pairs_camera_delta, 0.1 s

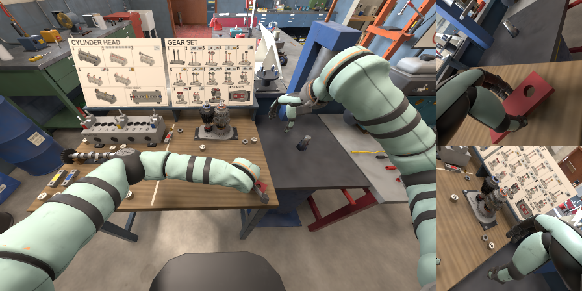R 187 -71 446, 0 66 75, -36 -70 61, 57, tips 12 5 104, 17 74 106, 3 74 105. L 125 138 559, 0 66 75, -55 63 -55, 38, tips 13 -14 104, 18 -65 105, 3 -65 105. Base. Head -1 41. Camera 549, 0 -66 -75

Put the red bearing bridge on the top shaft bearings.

R: position x=+0 y=+0 z=+0 grip=+1 thumb thumb_x=+0 thumb_y=+0 thumb_z=+0 index index_x=+0 index_y=+0 index_z=+0 middle middle_x=+0 middle_y=+0 middle_z=+0 | L: position x=-3 y=-3 z=+4 rotation rx=-0.1 ry=+5.9 rz=+6.8 grip=-15 thumb thumb_x=+2 thumb_y=-24 thumb_z=-6 index index_x=-1 index_y=+16 index_z=-4 middle middle_x=+0 middle_y=+9 middle_z=-2 | base forward=+0 left=+0 turn_left=+0.0
